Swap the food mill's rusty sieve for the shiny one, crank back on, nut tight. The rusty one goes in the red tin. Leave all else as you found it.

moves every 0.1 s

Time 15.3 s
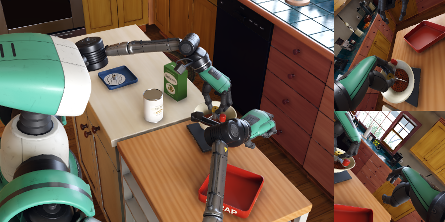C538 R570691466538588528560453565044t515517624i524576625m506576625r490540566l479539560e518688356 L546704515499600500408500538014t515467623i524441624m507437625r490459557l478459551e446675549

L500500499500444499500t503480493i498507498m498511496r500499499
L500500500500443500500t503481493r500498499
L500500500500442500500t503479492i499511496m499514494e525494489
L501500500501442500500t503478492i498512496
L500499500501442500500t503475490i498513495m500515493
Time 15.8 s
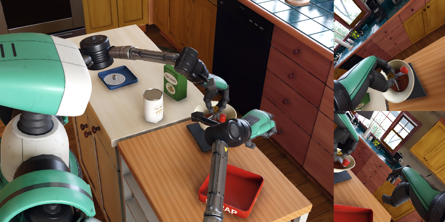C538 R570691466538588528560453565044t515517624i524576625m506576625r490540566l479539560e518688356 L546705515500600499419499441014t516467623i524439625m506437625r490457556l478458551e454673545

L500499501501442500500t503474489i497513495m500515493e543497471
L500499500501442501500e541487468
L499498500501450501500e533478471
L499498501501472500500
L498498501501490500500t502473488i498514495m499516493
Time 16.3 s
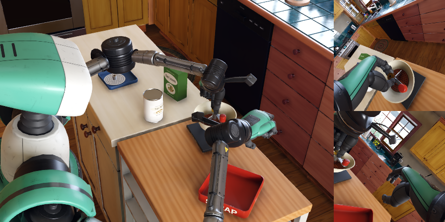C538 R571691465538588528560453565044t515517624i524576625m506576625r490540566l479539560e518688356 L546704515501600500492500400014t517467623i523439625m506437625r490457556l478458551e471667532

hold
hold
Lt500474489i498513495m499514494
hold
Lt499475490m500513494
hold
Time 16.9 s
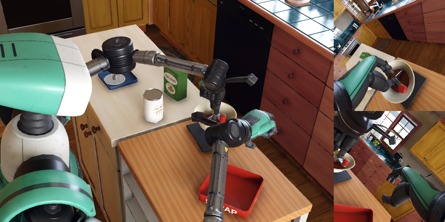C538 R570691466538588528560453565044t515517624i524576625m506576625r490540566l479539560e518688356 L546704515500600500494500400014t518467624i524439625m506438625r490457556l478458551e471667532

Lt499485495i499507498m500508497
Lt500497500i500501500m499502500
L499498500500499500500t500501500i500499500m499499500e500496500
Li500498500m499499500
L499499500500509501500t500501499m499498499e494492505
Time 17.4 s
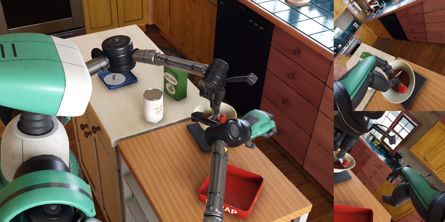C538 R570691466538588528560453565044t515517624i524576625m506576625r490540566l479539560e518688356 L546704516500600500495500400018t518470624i524437625m506436625r490457556l478458551e471666532

L499499500500531501500t500502500i500498500m500498500e478488519
L499499500500549500500t499505500i500495500m500495500r500502502l500501502
L498500500500557500500t498505500m501496500r500501504l501502503
L499500500500558500500r500503505l501502506
L500500500500558501500t498501500r500501506
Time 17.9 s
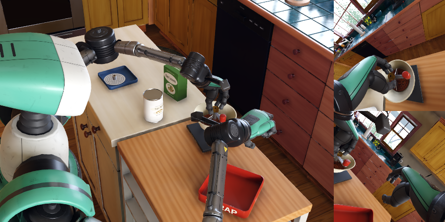C538 R570691466538588529560453565044t515517624i524576625m506576625r490540566l479539560e518688356 L546704516500600500425500434028t516475624i524432625m506431625r490459559l479460554e455665544

L500500499500558500500
L499500500500557500500r500500504l500500502
L499500501500556500500l500500502
L501499502499554500500
L502500501499553500500r500500501
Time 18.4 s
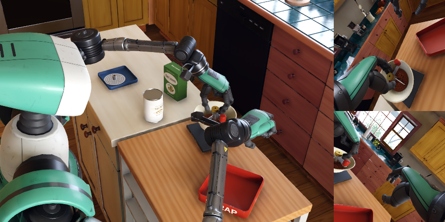C538 R570691466538588528560453565044t515517624i524576625m506576625r490540566l479539560e518688356 L546704515499600501404498528029t515475624i524432625m506431625r490460565l478461559e445669549

L501500501499555500500e521507491
L501501500499557500500
L501500500500558500500
L500501499500558501500t500498500i499502500m500502500
L500500500500558501500t500496500i499504500m500504500e552491459
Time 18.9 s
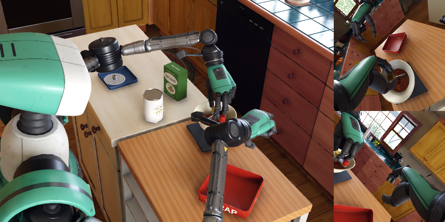C538 R570691466538588528560453565044t515517624i524576625m506576625r490540566l479539560e518688356 L546704516500600500473500596028t515474624i524432625m506432625r490460566l479461559e462672540

L500499500500554501500i500504500m500504500
L500498499501535500500t500497500i500504500m500504500
Lt500497500i500504500m500504500
Lt500494499i500502500m500501500
L499500501501496500500t501484495i499505498m500504498r500500498l500500498
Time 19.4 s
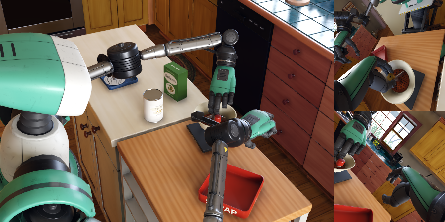C538 R570691466538588528560453565044t515517624i524576625m506576625r490540566l479539560e518688356 L546704515501600499524500597019t516472624i524438625m506438625r490460566l479461559e476669527

L500501500501477500500t502475490i498510496m500509495r500500497
L500502500500456500500t502473490i498511496m499511495l501500497e460509541
L499501500500445499500t501476492r500500497
L499501500500443499500t500481494i499509497m500509497r500500497l501499498
L500501500499442499500t501479492i499510497m500510496l501499498
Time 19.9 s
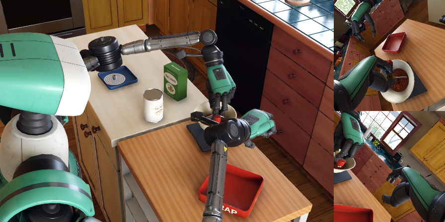C538 R570691466538588528560453565044t515517624i524576625m506576625r490540566l479539560e518688356 L546704516499600501454499589015t515468624i523439624m505438624r491460561l479460556e457672543

L500501500499443498500t502477491i499511496m500511495r499500497l500500498e460494521
L500501500500445498500i498510497l500500498
L500501500500447499500t502479492i498509497m500511496r500499497l500500498
L500500500499447499500t503480493r500499498l500499498
L501500500499447499500
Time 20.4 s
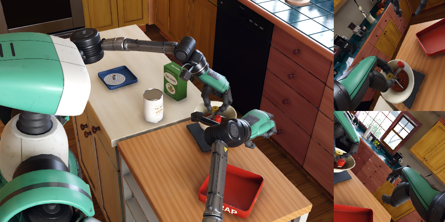C538 R570691465538588528560453565044t515517624i524576625m506576625r490540566l479539560e518688356 L546705516500600500401500511015t515468623i523439625m506437625r490459558l479459552e444669549

L501500500500446500500t503482494i499509497m499511495r500499499l500499499e517490493
L500500501500444500500i499508497l500499499
L500500501501442500500t502483494r500499499
L500500501501441501500m500509496r499499499e542493475
L501500502501441501500r499499499
